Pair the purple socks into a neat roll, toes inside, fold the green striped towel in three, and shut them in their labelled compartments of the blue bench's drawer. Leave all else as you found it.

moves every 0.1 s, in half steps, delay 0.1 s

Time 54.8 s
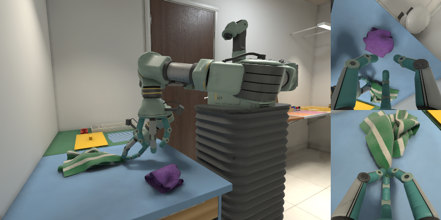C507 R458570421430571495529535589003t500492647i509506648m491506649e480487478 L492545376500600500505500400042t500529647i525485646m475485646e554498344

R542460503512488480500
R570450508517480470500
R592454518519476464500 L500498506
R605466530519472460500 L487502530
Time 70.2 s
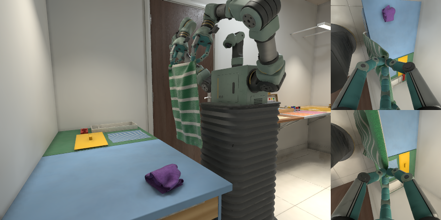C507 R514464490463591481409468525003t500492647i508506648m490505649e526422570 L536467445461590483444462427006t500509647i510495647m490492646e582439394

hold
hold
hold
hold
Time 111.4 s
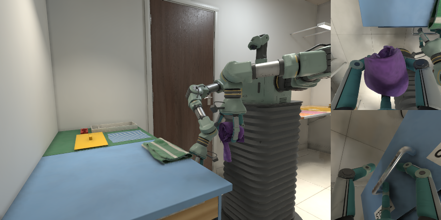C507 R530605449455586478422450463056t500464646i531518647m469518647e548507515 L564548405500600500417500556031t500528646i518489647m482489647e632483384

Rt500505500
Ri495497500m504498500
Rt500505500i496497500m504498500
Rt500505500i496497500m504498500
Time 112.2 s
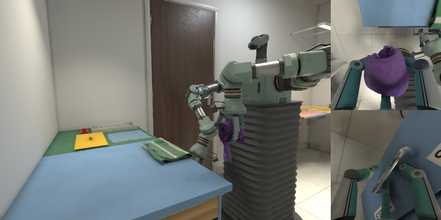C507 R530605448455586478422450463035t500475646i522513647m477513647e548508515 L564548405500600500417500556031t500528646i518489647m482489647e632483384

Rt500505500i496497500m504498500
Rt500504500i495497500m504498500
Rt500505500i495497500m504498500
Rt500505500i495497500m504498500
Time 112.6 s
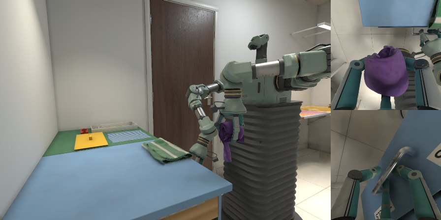C507 R530605448455586478422450463024t500481646i517509647m482510647e548508515 L564548405500600500417500556031t500528646i518489647m482489647e632483384

Rt500505500i495497500m504498500
Rt500505500i495497500m504497500
Rt500505500i494497499m505497500
Rt500505500i494496499m505497500
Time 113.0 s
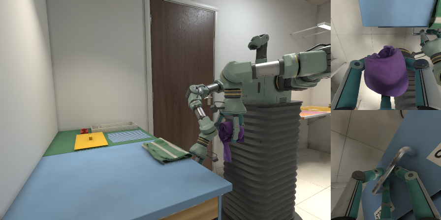C507 R530605448455586478422449463013t500487646i512507648m486508647e548508515 L564548405500600500417500556031t500528646i518489647m482489647e632483384

Rt500505500i494496499m505497499
Rt500499500i494496499m506496499
Rt500499500i494496499
R502496504m505496499
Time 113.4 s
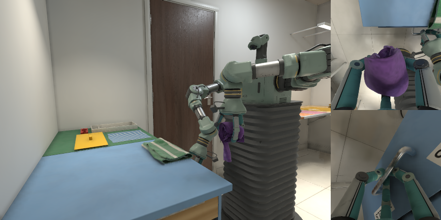C507 R530605448455586478422449463006t500489647i508506648m490507647e548508515 L564548405500600500417500556031t500528646i518489647m482489647e632483384

Rm506496499
Rt500505498i493494496m506496497
Rt500513493i483488488m516490489
Rt500520488i474483478m524485480
Rt500522486i472482475m526483477
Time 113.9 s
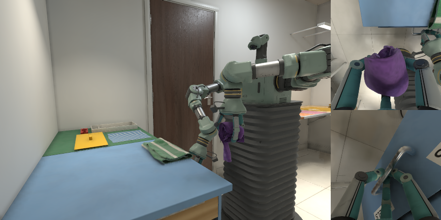C507 R529605448455586478422449463000t500490646i505504648m494505647e548508515 L564548405500600500417500556031t500528646i518489647m482489647e632483384

hold
Rm525485479
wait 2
R534492517502500494500
R565492531506500488500
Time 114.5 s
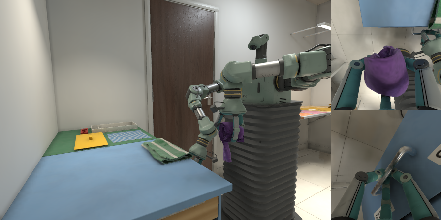C507 R529605448455586478422450463000t500491645i504504647m494504646e548508515 L564548405500600500417500556031t500528646i518489647m482489647e632483384

R595492544508500484500
R609490550510500482500t500519488
R615490552510500482500
R615490552510500480500
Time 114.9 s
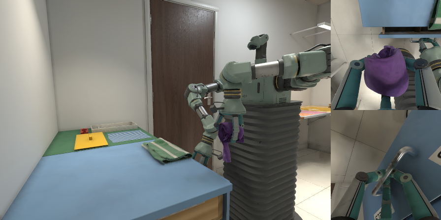C507 R543605455463591482418459461000t500492645i504505647m494505646e547504516 L564548405500600500417500556031t500528646i518489647m482489647e632482384

R615490550510500480500
R613490550510500480500
R615490550510498480500
R615490550508498478500e500514504
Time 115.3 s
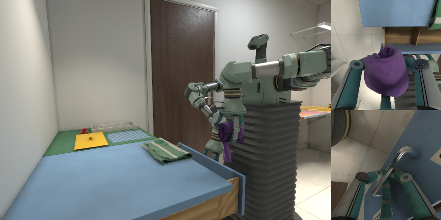C507 R562605464473596488414471459000t500492645i504504647m494505646e547504515 L564548405500600500417500556031t500528646i518489647m482489647e632482384

R617490550510498478500
R615488550510500478500
R617488550510500478500
R615488548510500478500
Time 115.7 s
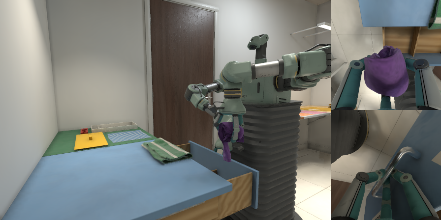C507 R580606473485599494411484458000t500493645i504505647m494505646e547507516 L564548405500600500417500556031t500528646i518489647m482489647e632482384

R609488546508498480500
R597488540508498482500
R569488527
R540488511502498492500
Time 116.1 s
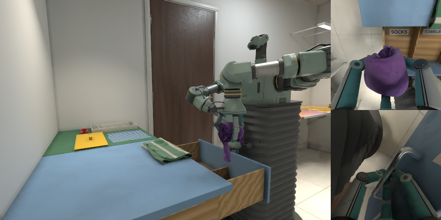C507 R597606481496600499410496457000t500493645i504505647m494505646e549511514 L564548405500600500417500556031t500528646i518489647m482489647e632482384

hold
hold
R508490502i473482477 L496510522500524500500
R502494502t500513492i480486484m519487486 L493526540500548500500
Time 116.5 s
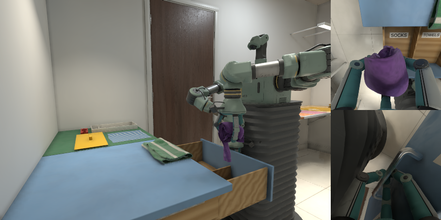C507 R598606482498600500410498457000t500493645i504505647m494505646e549512514 L564548405500600500418500557031t500528646i518489647m482489647e631483384

Rt500497498i500498495m501498496 L487540554500568500500
Rt500495501i505501499m496501500 L485544558500574500500
Rt500486502i514506500m488506501 L483548556500576500500
Rt500480502i521510501m480509502 L485550554500576502500
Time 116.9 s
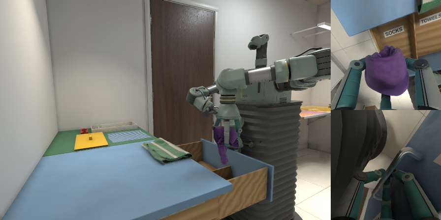C507 R598606482498600499410498457004t500489645i507506646m492507645e549512515 L562556414500600500449500586031t500528646i518489647m482489647e625486388

Rt500483501i522510500m479509500 L487554548500576502500
R500492500t500491500i518509499m483508499 L489556542500576502500
R496472500i512508499m489506499 L491562534500574500500
R494444498i507506500 L493568530500574500500
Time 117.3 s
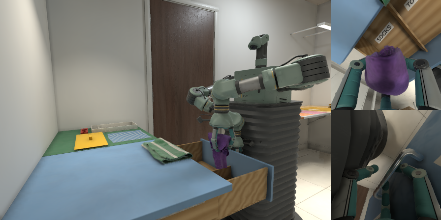C507 R599605482499600499410499456046t500471647i529514646m471515646e549511515 L559567423500600500496500600031t500528646i518489647m482489647e619491391

R492414498i503505500m497503500 L495572528500576500500
R488394500t500492500i507508500m493506500 L495574528500574500500
R476392509t500491500i508509500m492508500 L499580524500562500500
R466396519500502500500i507508500 L502584520500544502500
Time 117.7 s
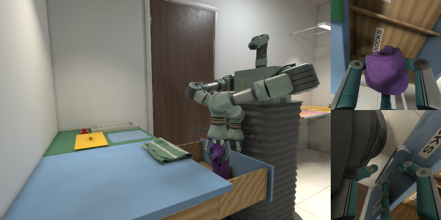C507 R599590482498600499410498456058t500467647i535518646m465518646e546497516 L558581428500600500543500590031t500528646i518489647m482489647e614498395

R451406533i502505500m498504500 L514582516500524502500
R441416543498502502500i497501501m502500501 L522572516
R435426551498500502500i494496501m505497501 L534560517500502500500
R433430551498500502500m505496501 L540550521
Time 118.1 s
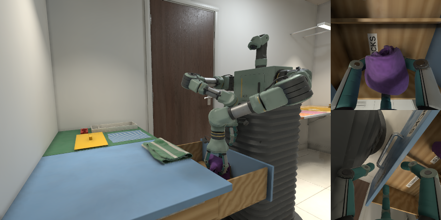C507 R589573488498600498410497457069t500462647i538524646m462523646e539482529 L560596431500600500556500583031t500528646i518489647m482489647e614507397

R439438547i496496500m504497500 L547544523
R449448539 L547542525
R469468525500500502500 L547540525
L547540523
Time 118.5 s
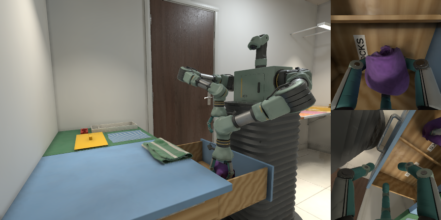C507 R578563496497600497410496457061t500462647i533519646m466519647e536472544 L568605435500600500556500583031t500528646i518489647m482489647e616513396

L544542519
R502498500500500500500 L540544517
L532540515
L526534513
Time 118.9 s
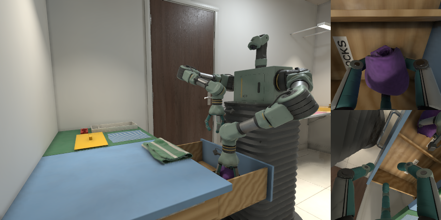C507 R577562497497600497410496457061t500462647i533519646m467519647e536472545 L576614438500600500556500583031t500528646i518489647m482489647e619519396

L516520510
hold
hold
hold
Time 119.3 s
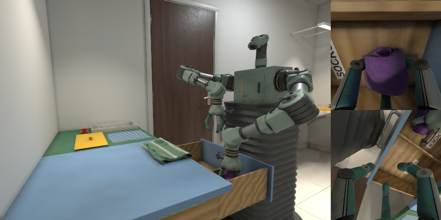C507 R577562497497600497410496457061t500462647i533519646m467519647e536472545 L579618440500600500556500583031t500528646i518489647m482489647e619521397

hold
hold
L500496498
hold
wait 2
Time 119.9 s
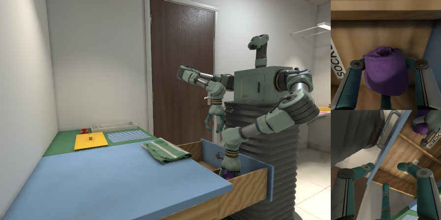C507 R577562497497600497410496457061t500462647i533519646m467519647e536472545 L578618439500600500556500583031t500528646i518489647m482489647e620521396

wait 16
L500498500
L498498500t500507501i507496501m494496501
Lt500523502i523487502m477487502
Lt500535501i536480501m464479501
Lt500531499i533481499m466481499
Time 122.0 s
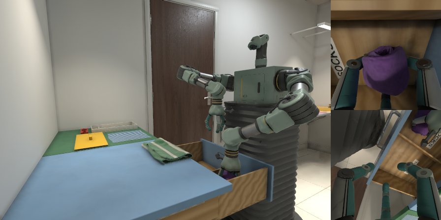C507 R577562497497600497410496457061t500462647i533519646m467519647e536472545 L578618439500600500556500583073t500549648i537479649m464479649e619521397

hold
hold
hold
Lm499499499
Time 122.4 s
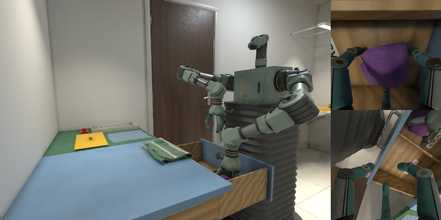C507 R577562497497600497410496457061t500462647i533519646m467519647e536472545 L578618439500600500556500583117t500567647i557467647m442467647e619521397

hold
hold
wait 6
R460498493498520500500 L502466502
R418496484498542500500 L502432502
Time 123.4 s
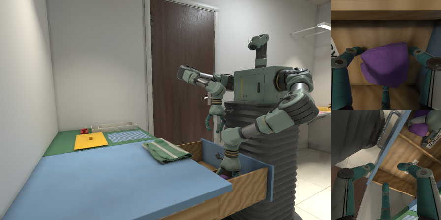C507 R577562497497600497410496457061t500462647i533519646m467519647e536472546 L578618439500600500556500583118t500567646i558467647m442467646e619520396

R388494480498556500500 L502400502
R384494480498560498500 L502386504498496500500t500495500i497502500m504502500
R384494478496560500500 L502378504498488502500t500487500i490506500m511506500
R385494476496560500500 L502374504498478502500m511506500
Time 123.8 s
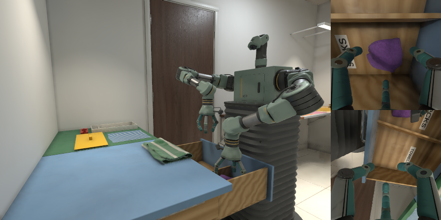C507 R556562493497600497400496492061t500462647i533519646m467519647e534474555 L578599439499600500555501584114t500564647i556467647m444468646e620507392

R385492476496558500500 L500374502500468502500i490505500m511506500
R385492476496558500500 L494376500500462504500t500496500i490506500m511506500
R385494476496558500500 L468388497500456504500t500497500i490506500m511506500
R385494476498560500500 L440406495498452504500t500495500i490506500m510506500
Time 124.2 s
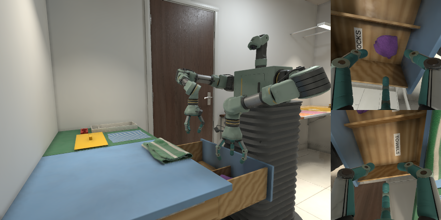C507 R534561488496600496405497530061t500462647i533519646m467519647e534477556 L577576439497600499536502593086t500554647i544475647m458475646e622494389

R385494476498560500500 L408436492500452504500t500493500i491505500m504503500
R383494476496558502500 L390460490500454506500t500489500i495503500m504503500
R383494476496558502500 L382476487500458506500t500488500i496502500m503502500
R385492476496558502500 L382480487500460506500t500495499i492505498m509505498
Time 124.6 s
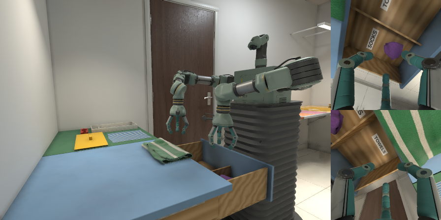C507 R512560483495600497423498564061t500462647i533519646m467519647e534481549 L560565437495600498506502600067t500544647i535480647m465480647e614490395

R396492480498554500500 L388482488500462506500t500498500i498501500m502501500
R406494482498550502500 L398484490500464506500t500495499i494504498m506503499
R430494486498538502500 L398484490500464506500t500498501i503499501m498499501
R462494493 L392482488500462508500
